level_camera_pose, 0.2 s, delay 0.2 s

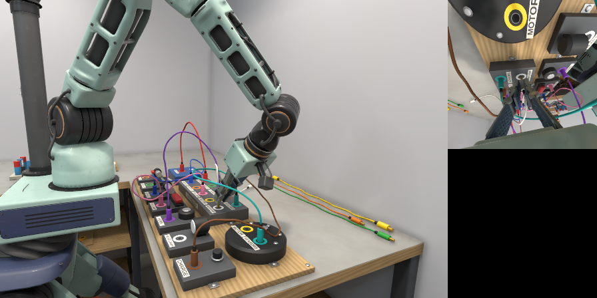R -2 237 655, -40 77 50, -77 0 -63, 11. Base. Camera 309, 0 17 99, 100 -1 0
R500559414460577550423500437011 B500500500

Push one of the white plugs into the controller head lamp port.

R500561414460577549423500437000
